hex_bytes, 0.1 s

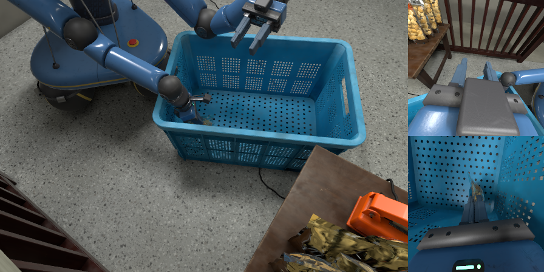R -55 866 564, 35 94 5, 12 0 -99, 6. L 79 466 521, -54 30 -79, -81 5 58, 41. Camera 1042, -4 87 50, 100 4 0

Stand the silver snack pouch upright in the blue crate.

8007FF7FC80080080083F800800800800800800919
